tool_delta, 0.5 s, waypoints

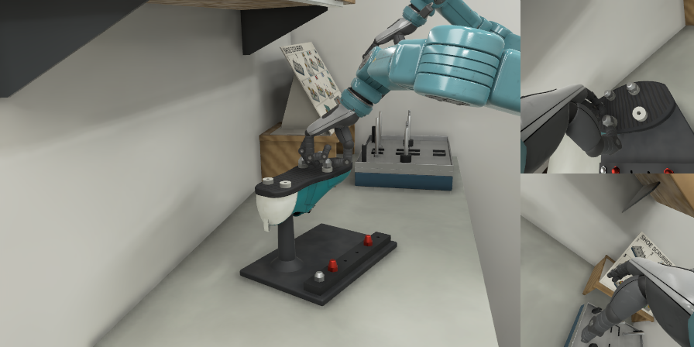R 335 117 1321, 0 100 0, -88 0 48, 96, tips 15 -12 123, 21 106 124, 4 106 125. L 123 275 958, 1 100 0, 97 -1 -25, 15, tips 17 -26 107, 17 -68 108, 6 -44 73. Base. Camera 470, -1 28 96, 100 5 0

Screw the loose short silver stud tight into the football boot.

R500500500500500500500 L501502499501500389493t501496500i501506499m500500501 B500500500
